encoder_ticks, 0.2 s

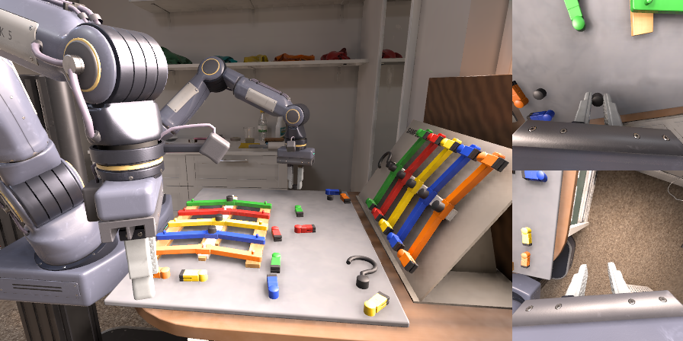R joints 33 7 10 94 -21 72 -37, 381 -428 984, 0 0 -100, 34 -94 0, 34. L joints 9 41 16 79 -34 66 -87, 554 232 875, 0 0 -100, -97 26 0, 18. Torso joints 448. Base. Camera 544 -708 1190, -12 95 -27, 99 12 -2
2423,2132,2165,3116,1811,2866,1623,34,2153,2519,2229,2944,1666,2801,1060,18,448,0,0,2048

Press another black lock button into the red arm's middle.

2423,2132,2165,3116,1811,2866,1623,34,2124,2466,2235,3031,1673,2786,1115,0,448,0,0,2048
